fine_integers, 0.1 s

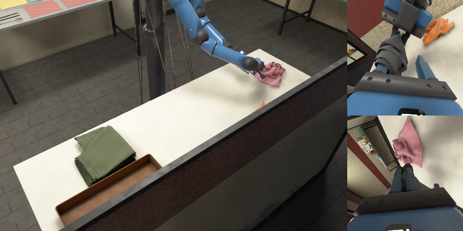R 641 -65 157, 27 78 -56, -43 -42 -80, 12. L 586 -72 149, 87 -45 -22, -48 -61 -64, 62. Base. Camera 699 -1733 1246, -26 67 -69, 93 36 0
64115,-6455,15667,-20700,6417,-317,1197,58634,-7223,14879,-19413,13136,-18680,6189,0,0,0

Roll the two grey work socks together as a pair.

63882,-6346,15739,-20693,6408,-288,1071,58790,-7298,14853,-19417,13154,-18671,6190,1,-12,-1
